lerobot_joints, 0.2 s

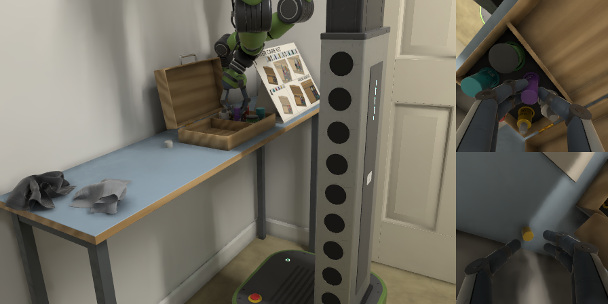R joints 5 8 66 -23 -52 -115, 526 -259 57, 0 24 -97, -56 81 20, 35, tips 0 -27 145, 12 26 146, -12 26 147. L joints -59 6 70 -37 -86 -70, 336 -80 72, -2 -3 -100, 71 70 -3, 12, tips 0 15 143, 12 -14 145, -12 -14 145. Torso joints 845. Base. Camera -477 1200 443, 53 -78 -33, -84 -54 -4
{"right_j1.pos": 4.8, "right_j2.pos": 7.8, "right_j3.pos": 65.9, "right_j4.pos": -22.5, "right_j5.pos": -51.9, "right_j6.pos": -115.4, "right_grip.pos": 28, "right_thumb_x.pos": 0.0, "right_thumb_y.pos": -26.7, "right_thumb_z.pos": 145.2, "right_index_x.pos": 11.5, "right_index_y.pos": 25.9, "right_index_z.pos": 146.4, "right_middle_x.pos": -11.5, "right_middle_y.pos": 25.8, "right_middle_z.pos": 146.5, "left_j1.pos": -58.7, "left_j2.pos": 6.3, "left_j3.pos": 69.6, "left_j4.pos": -37.0, "left_j5.pos": -86.5, "left_j6.pos": -70.4, "left_grip.pos": 9, "left_thumb_x.pos": 0.0, "left_thumb_y.pos": 14.7, "left_thumb_z.pos": 143.2, "left_index_x.pos": 11.5, "left_index_y.pos": -14.5, "left_index_z.pos": 145.3, "left_middle_x.pos": -11.5, "left_middle_y.pos": -14.0, "left_middle_z.pos": 144.7, "t1.pos": 844.9, "forward.pos": 0.0, "left.pos": 0.0, "turn_left.pos": 0.0}

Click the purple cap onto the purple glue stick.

{"right_j1.pos": 4.8, "right_j2.pos": 7.8, "right_j3.pos": 65.9, "right_j4.pos": -22.5, "right_j5.pos": -52.0, "right_j6.pos": -115.4, "right_grip.pos": 28, "right_thumb_x.pos": 0.0, "right_thumb_y.pos": -26.2, "right_thumb_z.pos": 145.2, "right_index_x.pos": 11.5, "right_index_y.pos": 25.6, "right_index_z.pos": 146.4, "right_middle_x.pos": -11.5, "right_middle_y.pos": 25.2, "right_middle_z.pos": 146.4, "left_j1.pos": -58.7, "left_j2.pos": 6.6, "left_j3.pos": 67.7, "left_j4.pos": -37.2, "left_j5.pos": -85.4, "left_j6.pos": -69.6, "left_grip.pos": 0, "left_thumb_x.pos": 0.0, "left_thumb_y.pos": -10.0, "left_thumb_z.pos": 130.4, "left_index_x.pos": 11.5, "left_index_y.pos": 6.5, "left_index_z.pos": 136.3, "left_middle_x.pos": -11.5, "left_middle_y.pos": 5.3, "left_middle_z.pos": 137.1, "t1.pos": 844.5, "forward.pos": 0.0, "left.pos": -0.1, "turn_left.pos": 0.0}
